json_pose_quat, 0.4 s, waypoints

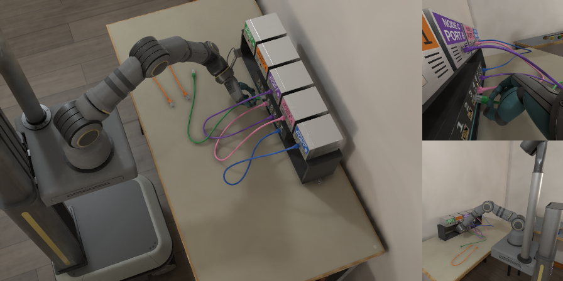R 606 25 854, 77 -29 -56, -38 -93 -4, 0, tips 14 30 92, 15 45 93, 5 38 52. Base. Camera 130 -761 2351, 17 42 -89, 94 -35 2
{"arm": {"position": [0.606, 0.025, 0.854], "rotation": [0.074, 0.865, -0.178, 0.462], "gripper": 0.000, "thumb": [0.014, 0.030, 0.092], "index": [0.015, 0.045, 0.093], "middle": [0.005, 0.038, 0.052]}, "base": [0.000, 0.000, 0.000]}

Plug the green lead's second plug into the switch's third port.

{"arm": {"position": [0.608, 0.025, 0.853], "thumb": [0.017, 0.048, 0.081], "index": [0.020, 0.028, 0.081]}}
